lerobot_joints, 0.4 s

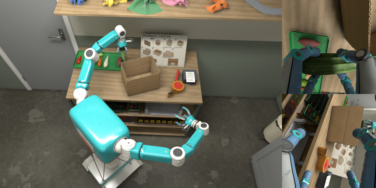R joints 81 77 -84 70 -8 80 128, 520 -320 166, -1 93 -37, 69 28 66, 110, tips 0 -62 123, 62 0 123, 0 62 123, -62 0 124. L joints 108 61 -78 49 -77 111 -69, 559 399 270, 0 -2 -100, 13 -99 2, 44, tips 0 28 122, 30 0 123, 0 -29 122, -29 0 122. Torso joints 362. Base. Camera -206 -681 1642, 36 40 -84, 74 -67 0
{"right_j1.pos": 80.8, "right_j2.pos": 77.2, "right_j3.pos": -83.7, "right_j4.pos": 69.5, "right_j5.pos": -7.8, "right_j6.pos": 80.0, "right_j7.pos": 128.4, "right_grip.pos": 88, "right_thumb_x.pos": 0.0, "right_thumb_y.pos": -61.7, "right_thumb_z.pos": 123.3, "right_index_x.pos": 61.6, "right_index_y.pos": 0.0, "right_index_z.pos": 122.9, "right_middle_x.pos": 0.0, "right_middle_y.pos": 62.1, "right_middle_z.pos": 123.0, "right_ring_x.pos": -61.9, "right_ring_y.pos": 0.0, "right_ring_z.pos": 123.5, "left_j1.pos": 108.2, "left_j2.pos": 61.0, "left_j3.pos": -78.3, "left_j4.pos": 49.3, "left_j5.pos": -76.7, "left_j6.pos": 110.5, "left_j7.pos": -68.6, "left_grip.pos": 35, "left_thumb_x.pos": 0.0, "left_thumb_y.pos": 27.5, "left_thumb_z.pos": 122.5, "left_index_x.pos": 29.7, "left_index_y.pos": 0.0, "left_index_z.pos": 122.6, "left_middle_x.pos": 0.0, "left_middle_y.pos": -29.4, "left_middle_z.pos": 122.5, "left_ring_x.pos": -29.4, "left_ring_y.pos": 0.0, "left_ring_z.pos": 122.4, "t1.pos": 362.5, "forward.pos": 0.0, "left.pos": 0.0, "turn_left.pos": 0.0}

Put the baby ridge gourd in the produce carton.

{"right_j1.pos": 80.9, "right_j2.pos": 77.3, "right_j3.pos": -83.7, "right_j4.pos": 69.5, "right_j5.pos": -7.8, "right_j6.pos": 80.0, "right_j7.pos": 128.4, "right_grip.pos": 88, "right_thumb_x.pos": 0.0, "right_thumb_y.pos": -62.1, "right_thumb_z.pos": 123.1, "right_index_x.pos": 61.6, "right_index_y.pos": 0.0, "right_index_z.pos": 122.9, "right_middle_x.pos": 0.0, "right_middle_y.pos": 62.0, "right_middle_z.pos": 123.0, "right_ring_x.pos": -61.8, "right_ring_y.pos": 0.0, "right_ring_z.pos": 123.6, "left_j1.pos": 118.6, "left_j2.pos": 58.1, "left_j3.pos": -91.9, "left_j4.pos": 65.3, "left_j5.pos": -61.5, "left_j6.pos": 108.2, "left_j7.pos": -43.3, "left_grip.pos": 23, "left_thumb_x.pos": 0.0, "left_thumb_y.pos": 15.8, "left_thumb_z.pos": 117.6, "left_index_x.pos": 10.5, "left_index_y.pos": 0.0, "left_index_z.pos": 115.1, "left_middle_x.pos": 0.0, "left_middle_y.pos": -10.1, "left_middle_z.pos": 114.9, "left_ring_x.pos": -11.4, "left_ring_y.pos": 0.0, "left_ring_z.pos": 115.6, "t1.pos": 361.6, "forward.pos": 0.0, "left.pos": 0.0, "turn_left.pos": 0.0}
